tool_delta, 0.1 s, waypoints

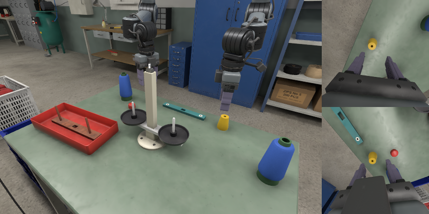R -61 307 734, 0 100 0, -82 0 -57, 60. L 225 307 531, 0 100 0, -27 0 -96, 60. Base. Camera 1171, 0 52 85, 100 1 0

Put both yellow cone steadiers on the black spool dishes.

R486487532500500500500 L514486532500500501500 B500500500
